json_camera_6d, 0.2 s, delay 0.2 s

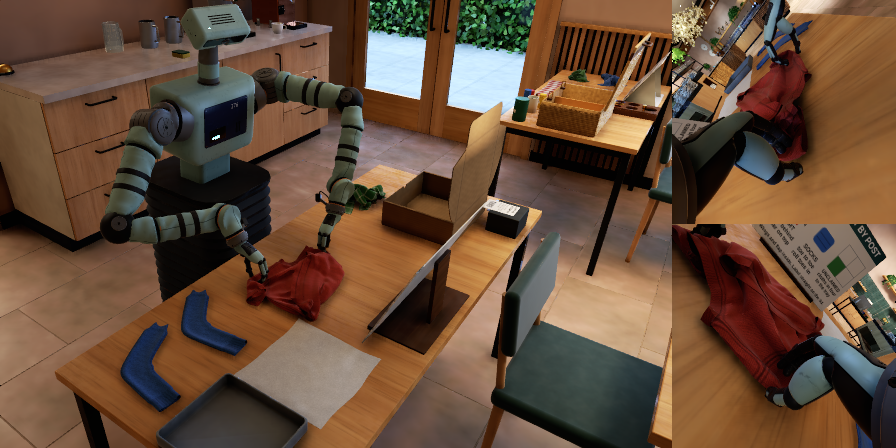R -239 157 1611, -3 87 50, 83 30 -47, 27, tips 13 21 104, 18 62 105, 3 60 105. L -36 76 1755, -3 86 50, 34 -47 82, 24, tips 12 -21 105, 17 -58 105, 4 -58 105. Base. Camera 968, 2 -87 -50
{"right": {"position": [-0.239, 0.157, 1.611], "rotation": [0.558, -0.401, 0.727, 0.829, 0.300, -0.471], "gripper": 0.027, "thumb": [0.013, 0.021, 0.104], "index": [0.018, 0.062, 0.105], "middle": [0.003, 0.060, 0.105]}, "left": {"position": [-0.036, 0.076, 1.755], "rotation": [-0.941, -0.197, 0.275, 0.337, -0.465, 0.818], "gripper": 0.024, "thumb": [0.012, -0.021, 0.105], "index": [0.017, -0.058, 0.105], "middle": [0.004, -0.058, 0.105]}, "base": [0.000, 0.000, 0.000]}

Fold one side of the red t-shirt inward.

{"right": {"position": [-0.239, 0.164, 1.615], "rotation": [0.558, -0.402, 0.726, 0.830, 0.299, -0.471], "gripper": 0.033, "thumb": [0.013, 0.016, 0.105], "index": [0.018, 0.061, 0.105], "middle": [0.004, 0.062, 0.106]}, "left": {"position": [-0.036, 0.085, 1.760], "rotation": [-0.941, -0.195, 0.276, 0.336, -0.465, 0.819], "gripper": 0.025, "thumb": [0.012, -0.021, 0.105], "index": [0.017, -0.058, 0.105], "middle": [0.004, -0.058, 0.105]}, "base": [0.000, 0.000, 0.000]}
